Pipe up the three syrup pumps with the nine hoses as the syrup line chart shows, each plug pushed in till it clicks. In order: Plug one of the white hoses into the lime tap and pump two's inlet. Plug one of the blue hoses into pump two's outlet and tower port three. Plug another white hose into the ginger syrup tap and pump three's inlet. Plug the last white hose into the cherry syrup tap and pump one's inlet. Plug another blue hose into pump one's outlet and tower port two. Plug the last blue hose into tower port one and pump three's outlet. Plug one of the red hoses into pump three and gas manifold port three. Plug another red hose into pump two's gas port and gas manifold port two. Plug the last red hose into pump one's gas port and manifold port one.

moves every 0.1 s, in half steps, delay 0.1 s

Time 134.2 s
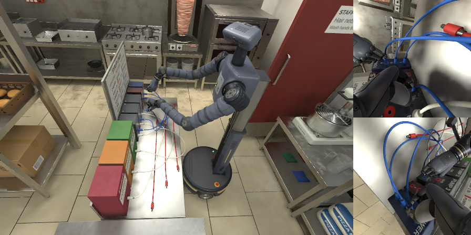C544 R451716560430563535502550413002t515535624i516559626m507545563r490543556l478542551e557684578 L453737516432574497505500400003t520466624i518441625m507455562r490457556l478458551e531688430

R493502498 L476498500e476476502
R490502498 L476498500e477476504
R487502500 L483500499e484482503
R487500503t503529487 L489498502e487484503
R490500503 L489496502e487486503
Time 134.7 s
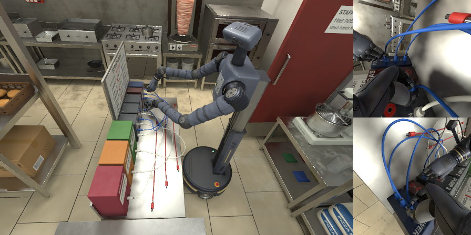C544 R449716560430563535502550413002t515535624i516559626m507545563r490543556l478542551e555683577 L448737516432574496505500400003t520466624i518442625m507455562r490457556l478458551e526683431

R493498504 Lt505467484e493492504
hold
R493500504
hold
hold
